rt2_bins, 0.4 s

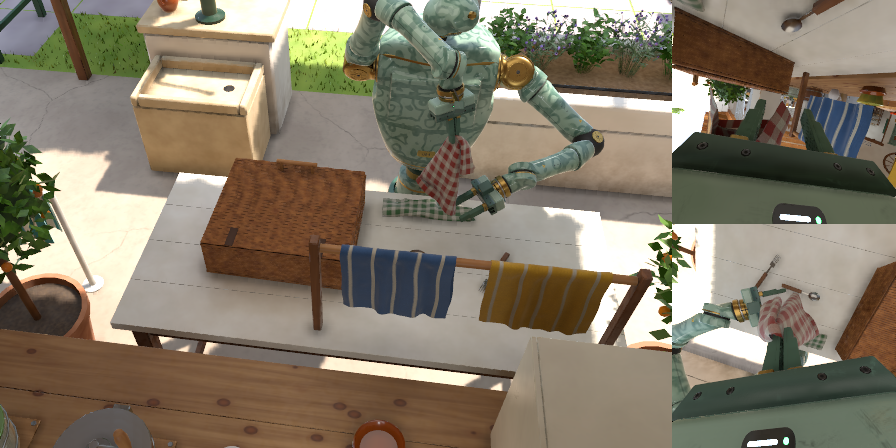R 442 55 420, 14 19 -97, 47 -88 -11, 2. L 469 102 175, 43 -82 -37, 88 47 0, 50. Base. Camera 1771 -70 1474, -67 -10 -73, -14 99 0

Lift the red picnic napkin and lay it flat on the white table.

0 128 128 128 128 128 128 246 134 115 122 128 128 128 139 128 128 128
